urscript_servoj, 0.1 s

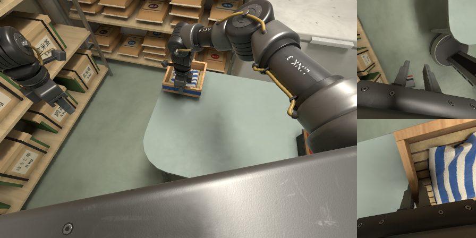R joints 86 2 -124 55 -58 15 83, 620 -121 57, 0 1 -100, 91 -41 0, 10. L joints 115 41 -117 121 -71 11 118, 460 281 261, 0 -1 -100, -76 -64 0, 31. Torso joints 810. Camera 116 -12 689, 48 -9 -87, -18 -98 0
servoj([1.4944, 0.0396, -2.1638, 0.9623, -1.0163, 0.2654, 1.4403]) # right
rq_move(232) # right
servoj([2.0045, 0.7087, -2.0444, 2.1047, -1.2395, 0.1878, 2.0517]) # left
rq_move(183) # left
set_torso([0.810])

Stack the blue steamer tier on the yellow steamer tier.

servoj([1.5436, 0.0613, -2.1716, 1.0450, -1.0145, 0.2614, 1.4874]) # right
rq_move(255) # right
servoj([2.0084, 0.7093, -2.0429, 2.1074, -1.2414, 0.1909, 2.0538]) # left
set_torso([0.809])
